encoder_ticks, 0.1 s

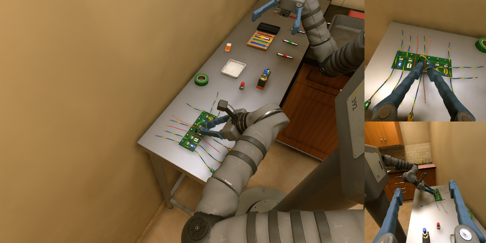R joints -4 34 50 119 -90 123 -88, 318 -348 1137, 27 96 -7, 96 -27 5, 124. L joints 65 19 -97 127 55 -118 -48, 456 -37 892, 71 -17 -68, -23 -97 0, 9. Camera 364 403 1539, 23 -55 -80, -94 -33 -4
1997,2440,2621,3402,1019,3445,1048,124,2787,2261,944,3493,2671,705,1502,9

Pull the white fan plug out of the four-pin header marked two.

1997,2440,2621,3402,1019,3445,1048,124,2801,2329,938,3526,2647,756,1468,0
